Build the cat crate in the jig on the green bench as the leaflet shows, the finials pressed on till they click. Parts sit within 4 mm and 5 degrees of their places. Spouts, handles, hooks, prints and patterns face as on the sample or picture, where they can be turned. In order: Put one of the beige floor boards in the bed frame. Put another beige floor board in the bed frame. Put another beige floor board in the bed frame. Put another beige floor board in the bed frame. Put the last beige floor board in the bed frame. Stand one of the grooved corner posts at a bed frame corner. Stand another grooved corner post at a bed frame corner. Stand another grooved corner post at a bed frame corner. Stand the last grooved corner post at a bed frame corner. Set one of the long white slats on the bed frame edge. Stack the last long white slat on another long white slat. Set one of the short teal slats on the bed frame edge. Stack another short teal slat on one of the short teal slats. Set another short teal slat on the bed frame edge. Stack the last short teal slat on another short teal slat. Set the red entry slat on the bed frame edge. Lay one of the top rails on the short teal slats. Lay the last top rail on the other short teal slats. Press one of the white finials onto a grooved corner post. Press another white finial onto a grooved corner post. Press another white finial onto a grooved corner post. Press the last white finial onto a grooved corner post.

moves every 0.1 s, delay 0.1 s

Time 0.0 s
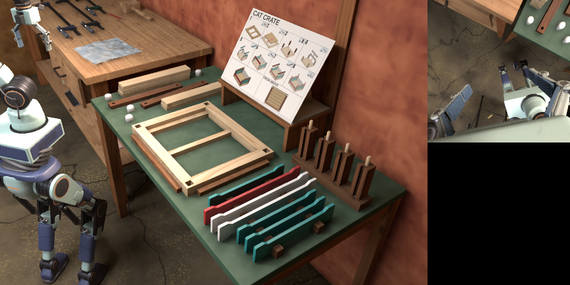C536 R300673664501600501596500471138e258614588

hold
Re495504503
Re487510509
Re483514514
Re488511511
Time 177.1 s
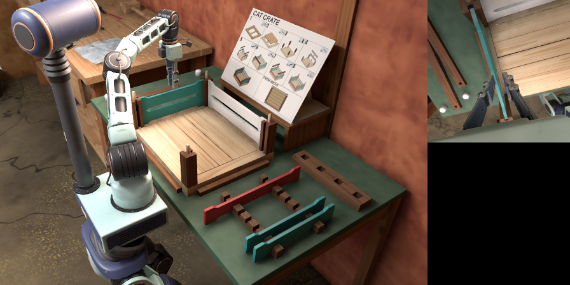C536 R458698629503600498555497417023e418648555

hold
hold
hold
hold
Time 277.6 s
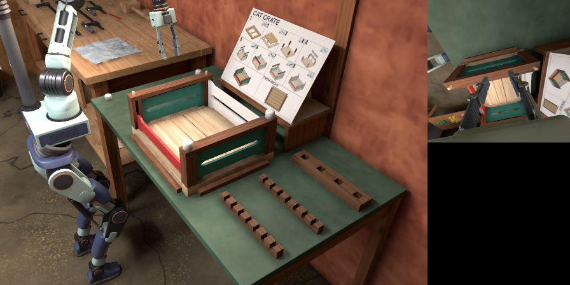C536 R451673654517596480581498559053e353614658

R441509525503498504500
R441523526504497504500
R441537525504497504500e457500492
R441547524503498504500e459506498
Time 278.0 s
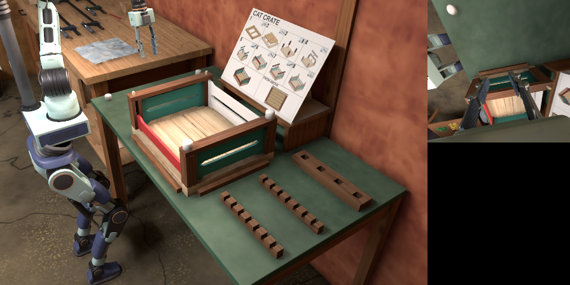C536 R426678665514598486578498562053e332609651

R441551525503498504500e462507498
R442552524504498504500e466507496
R442552523504498504500e468508496
R442551523503498504500e472509496
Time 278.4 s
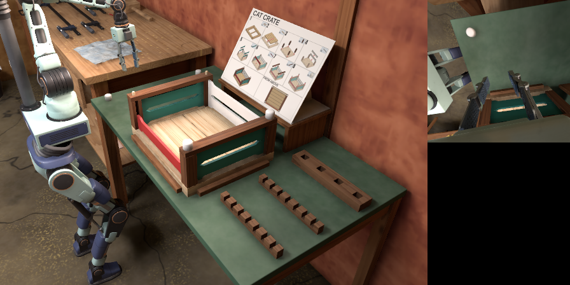C536 R400700675509599492576498565053e315612649

R441552523503497504500e476509496
R446550522504497504500e480509498
R453545519504498503500
R466538513503499503500
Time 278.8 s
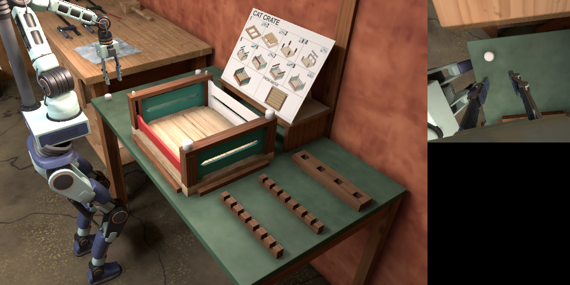C536 R375722685504600497574499568053e303616648

R481529508
R493519504
R498510502
hold
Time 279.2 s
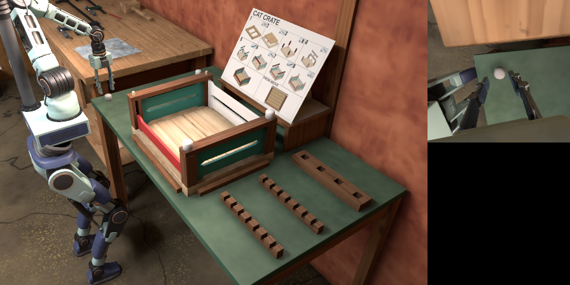C536 R365736689502600499573499568053e301619651

hold
hold
hold
hold
R501508501
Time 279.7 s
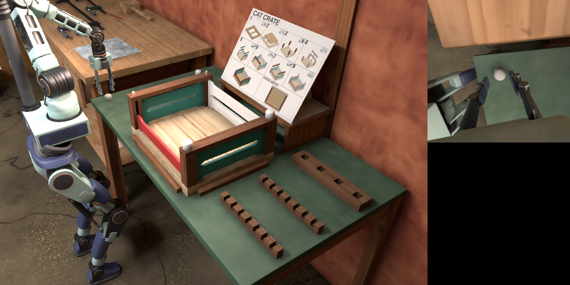C536 R365737689502600499573499568053e301619651

R502516501
R502520501
R501519500
R500515500
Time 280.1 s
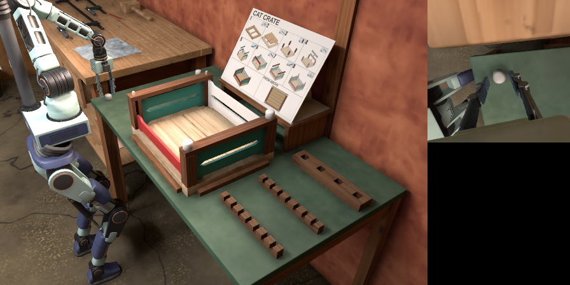C536 R366743689502600499573499568053e303621655

R500509500
hold
hold
hold
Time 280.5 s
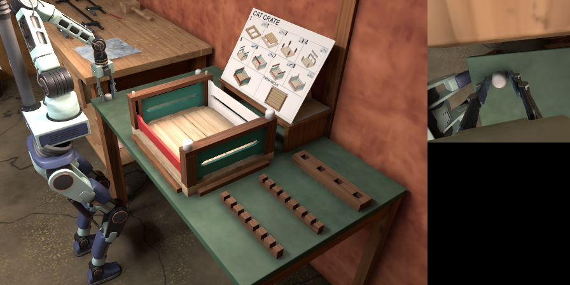C536 R366747689502600499573499568054e304623658

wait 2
R500500500500500500460
R500500500500500500460
R500501500500500500460
R500500500500500500460
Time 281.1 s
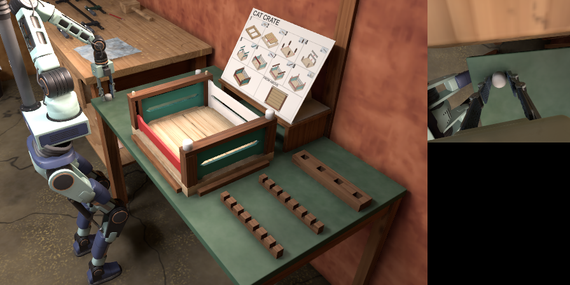C536 R366747689502600499573499568039e304623658

R500500500500500500465
hold
Re495505503
Re489510505
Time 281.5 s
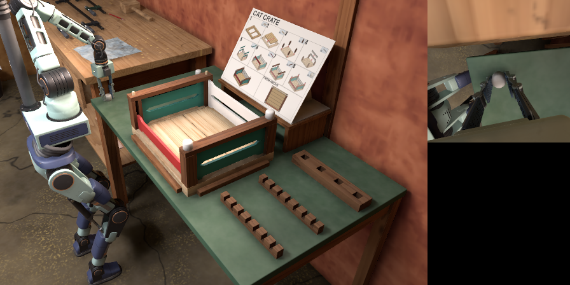C536 R366747689502600499573499568034e304623658

Re486514506
R500499500e486514505
R501493499e491505499
R503484495e497495492
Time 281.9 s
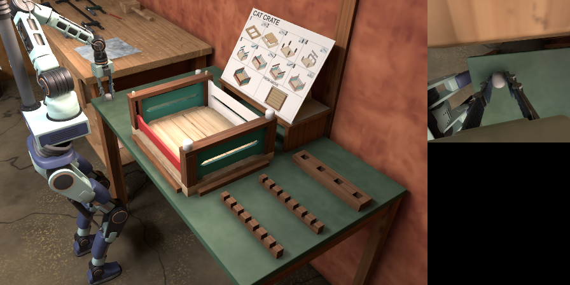C536 R366746689502600499573499569034e299628660

R508471485500501500500e500485483
R515459475e502479476
R523453463500502500500e505478473
R528451455500503500500e505481475
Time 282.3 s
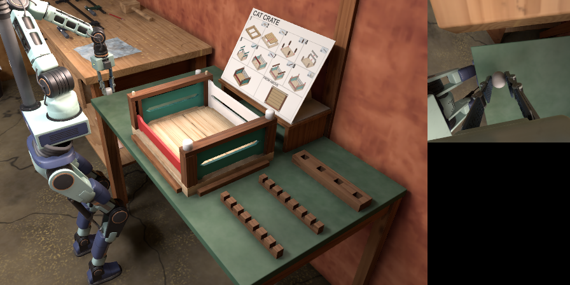C536 R371732681502600501574498568034e298622653

R530451451499503500500e500493488
R531450450498503500500e500498497
R531450450498503500500e507495498
R532450449498503500500e514489496
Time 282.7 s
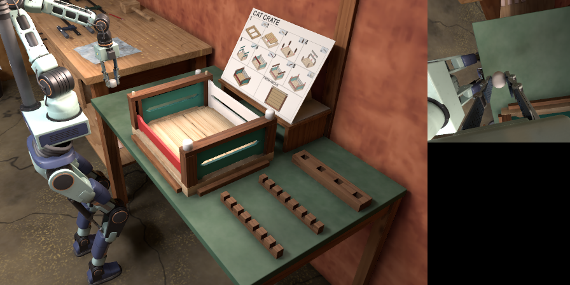C536 R384710660502600501577498564034e299617645

R532450449499503500500e520487495
R532451449499503499500e524487498
R532455450498503499500e529489504
R532462450498503500500e536490506
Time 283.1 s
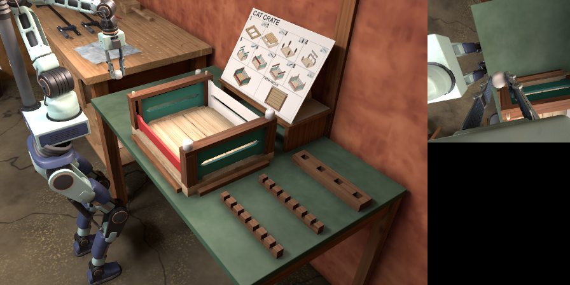C536 R397689638502600501580498560034e308611643

R533475451499503500500e541490504
R533489451500503500500e542489500
R528503456499503499500e538490496
R523513464499502499500e531493494
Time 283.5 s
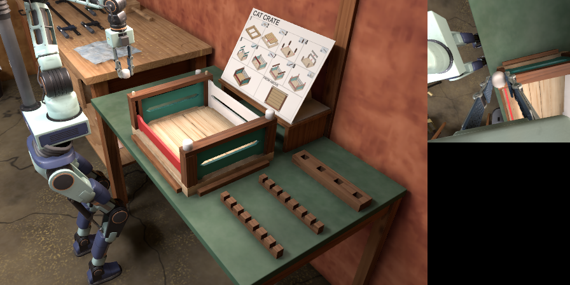C536 R411680617501600501583499556034e325606644

R515519477499501499500e523497498
R509521488e513499499
R504515496
R501508499
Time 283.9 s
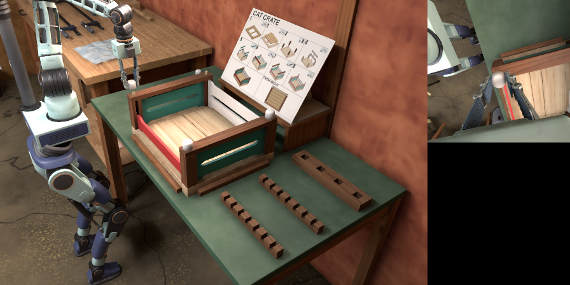C536 R417688609501600500583499555034e336604641

R500503499
R500501500
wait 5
R500501500
R501502501
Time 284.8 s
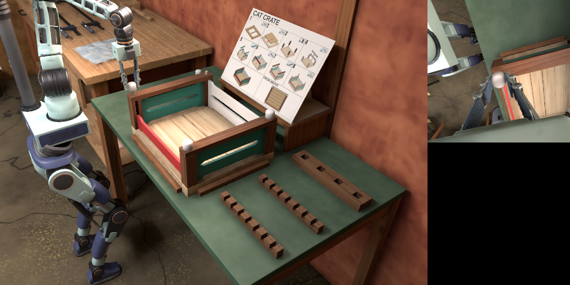C536 R417690609502600500583498555034e336604641

R501504501
R501505501500500501500
R501505501
R501504500
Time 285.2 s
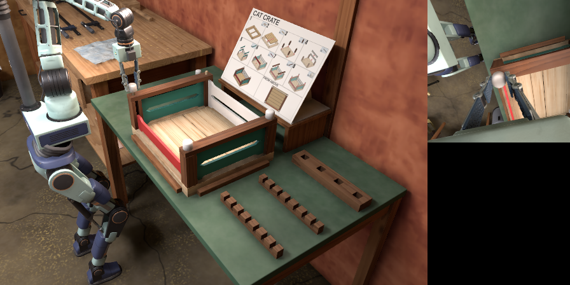C536 R417691609501600500583499555034e337603640

R500505500
R499505500
R500505501
R500505500e501501504
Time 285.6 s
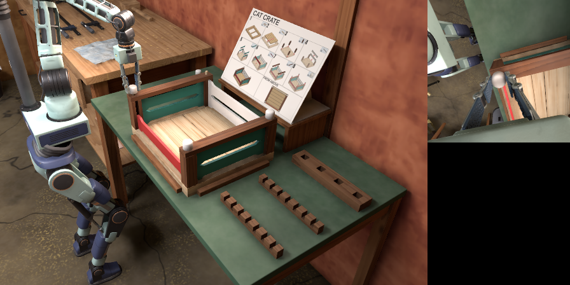C536 R417693609501600500583499555034e337603639

R500504500e502501504
R500502500e500500501
hold
hold
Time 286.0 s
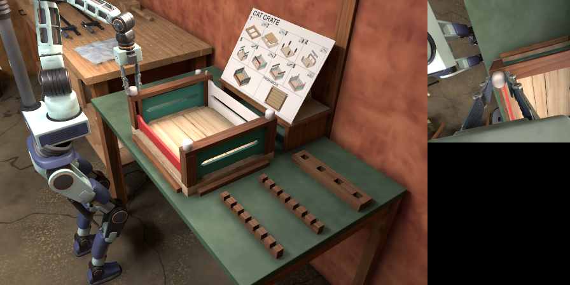C536 R417695609501600500583499555034e338603640

R500501500
R500503500
R500506500
R500507501
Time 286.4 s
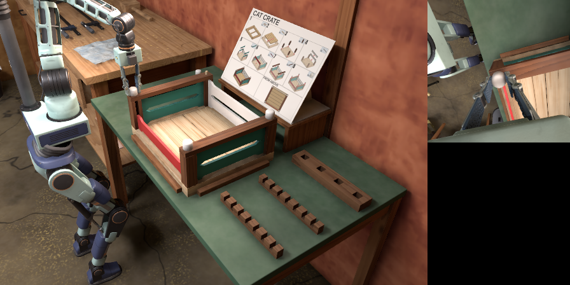C536 R417696609501600500583499555034e338603639

R499508501
hold
hold
R499505500
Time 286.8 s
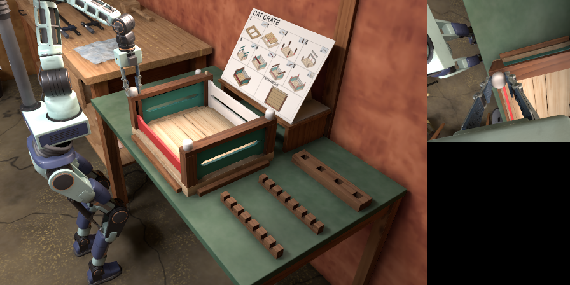C536 R417697609501600500583499556034e338603639

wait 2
R499504500500500500500
R500503500
R500502500
hold
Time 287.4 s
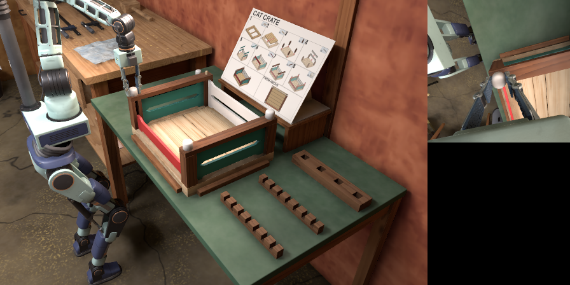C536 R417697609501600500583499555034e338603639

hold
R500500500
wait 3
R500500500500500500520
hold
hold
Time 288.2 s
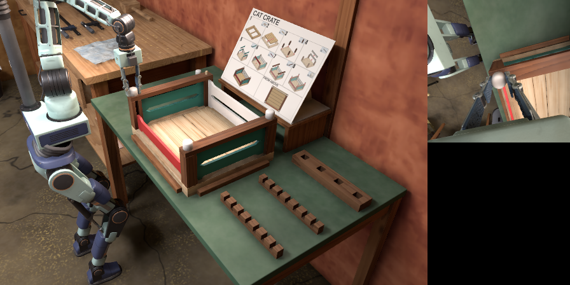C536 R417697609501600500583499555038e338603639

hold
hold
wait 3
R500498500
R500492500
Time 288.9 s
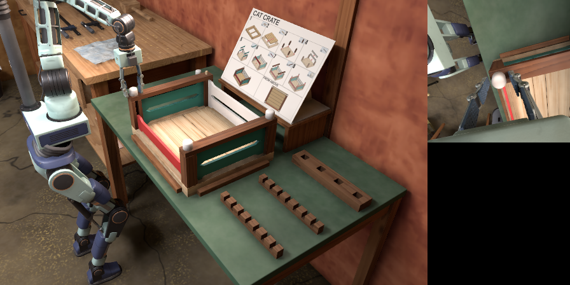C536 R417697609501600500583499555054e338603639

R499483501
R498472503500501500500e494504509
R501468510501503501500e496504509
R507475524503506502500e502502504
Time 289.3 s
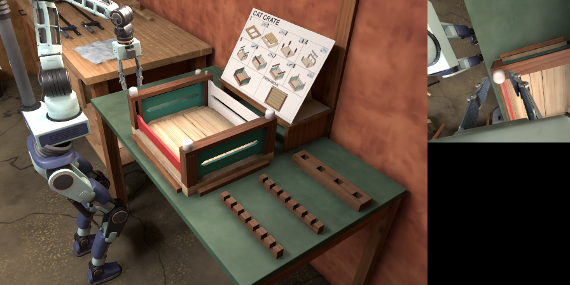C536 R417687610501600500584499554054e336604641

R514484538505510503500e508500501
R520493550506513503500e514499500
R523499557507515503500e518500502
R524501559507516502500e519503506
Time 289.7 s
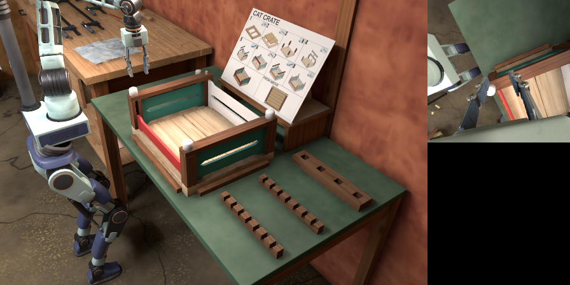C536 R423681628498600507592499540054e339604642

R524500559508516502500e519506511
R524500559509515501500e518509516
R525500559509516501500e517512520
R525500560508516500500e515514521
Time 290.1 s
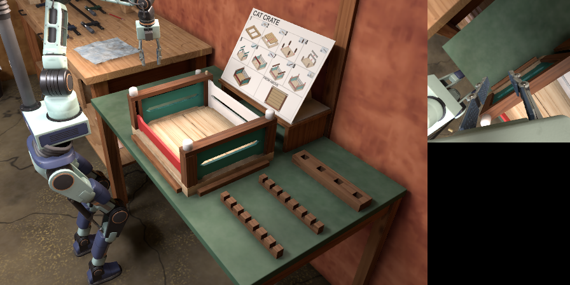C536 R433681654498598518598499518054e347607648

R525501559508516499500e513515521
R525501559509516499500e512516521
R526500558509516499500
R526500558508516498500
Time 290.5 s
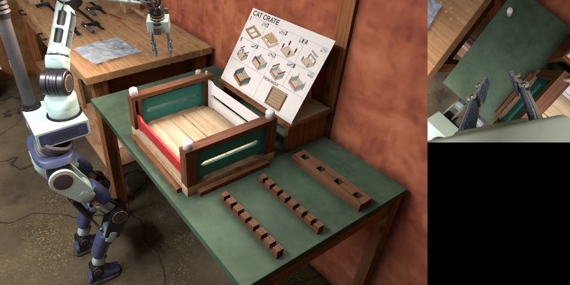C536 R444681680503596528600499494054e354614657

R526504559508516498500
R526513559509516497500
R527525558508516496500
R526538559508516496500
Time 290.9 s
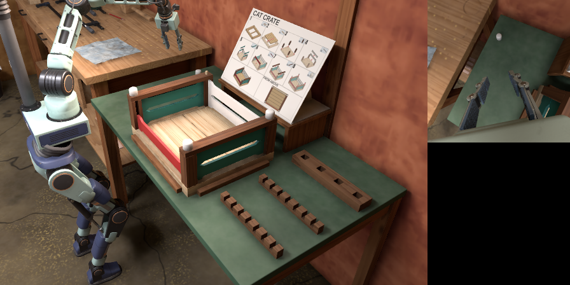C536 R454685706513592537596498471054e359622666

R527548559508516496500
R527551558508516495500
R527552557507516495500
R527552557507517494500
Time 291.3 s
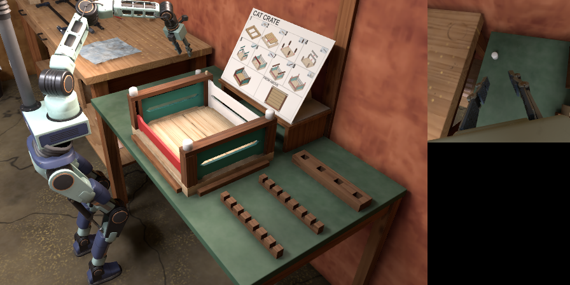C536 R465705732527587542586498449054e362637678

R527552554507516494500
R524549550506514494500
R521544541505512495500
R514535527504508496500
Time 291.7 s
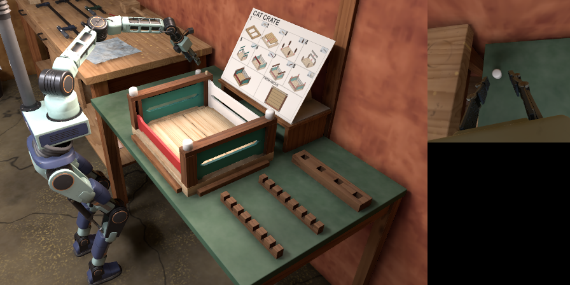C536 R475727755541581541573498432054e368659687

R507525514503504497500
R503514505e502506501
R501507501e502497499
hold
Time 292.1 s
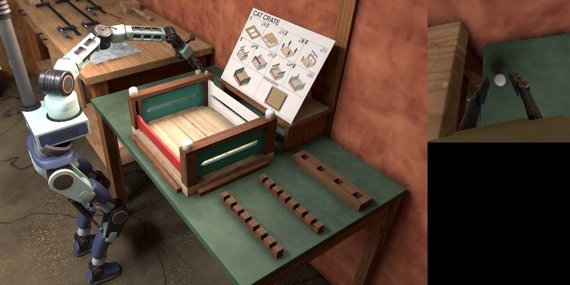C536 R478737761546579541569498428054e371670689

hold
hold
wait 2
R501508502
R501516503
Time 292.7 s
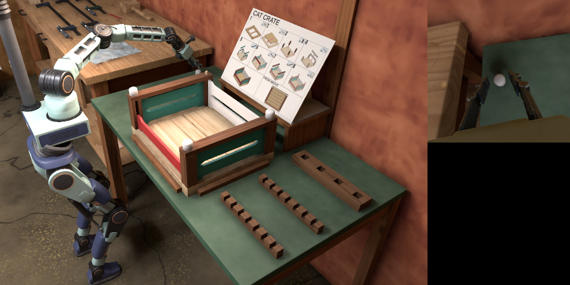C536 R478737761546578542569498428054e371669689

R501520503
R500518502
R500513501
R500507500
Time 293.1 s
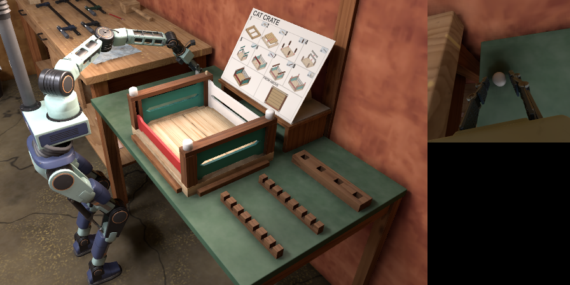C536 R478744762546579542569498428054e372673689

R500503500500501500500
hold
hold
hold
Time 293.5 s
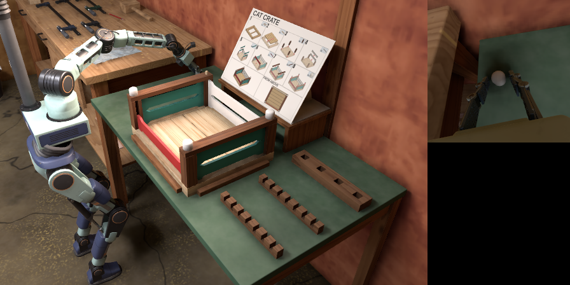C536 R478746762546579541569498427054e372674690

R500499500500500500460
R500499500500500500460
R500500500500500500460
R500500500500500500460
R500500500500500500464
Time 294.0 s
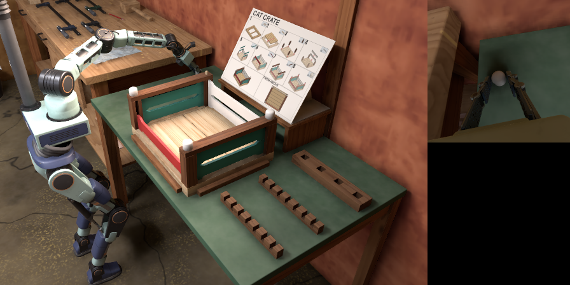C536 R478746762546578541569498427035e372674690

hold
R500496499
R500489498
R500476489
